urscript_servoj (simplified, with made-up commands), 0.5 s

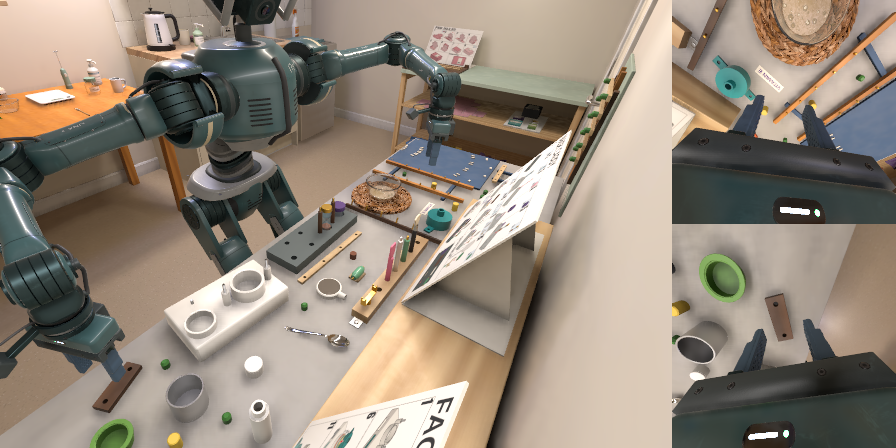R joints 118 111 -123 97 -100 86 -122, 261 -593 66, -1 1 -100, -92 -38 1, 52. L joints 112 63 -115 105 -82 82 70, 442 323 163, 1 -1 -100, -50 86 -1, 54. Torso joints 363. Base. Camera 741 -650 605, -44 68 -59, 82 57 4
right: servoj([2.0640, 1.9322, -2.1484, 1.7016, -1.7437, 1.4977, -2.1348])
right: rq_move(133)
left: servoj([1.9525, 1.1056, -2.0077, 1.8397, -1.4333, 1.4273, 1.2148])
left: rq_move(130)
set_torso([0.363])
set_base([0.000, 0.000, 0.0000])

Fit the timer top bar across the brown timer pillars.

right: servoj([2.0635, 1.9208, -2.2288, 1.6789, -1.7491, 1.4100, -2.1363])
left: servoj([1.9499, 1.1053, -2.0087, 1.8392, -1.4349, 1.4243, 1.2148])
set_torso([0.365])
